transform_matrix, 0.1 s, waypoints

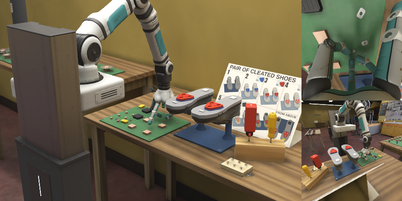R 585 90 18, 0 0 -100, 45 -89 0, 21, tips 0 -19 133, 111 -36 131, 11 15 133, -11 15 132, -113 -37 129. Base. Camera -800 -1197 809, 66 66 -35, 70 -71 -2
matrix: 0.893 0.450 -0.002 0.585 0.450 -0.893 -0.004 0.090 -0.003 0.003 -1.000 0.018; gripper: 0.021; thumb: 0.000 -0.019 0.133; index: 0.111 -0.036 0.131; middle: 0.011 0.015 0.133; ring: -0.011 0.015 0.132; little: -0.113 -0.037 0.129
base: 0.000 0.000 0.000

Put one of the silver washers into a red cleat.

matrix: 0.893 0.450 0.000 0.585 0.450 -0.893 -0.003 0.090 -0.002 0.003 -1.000 -0.004; index: 0.114 -0.036 0.128; ring: -0.011 0.015 0.133
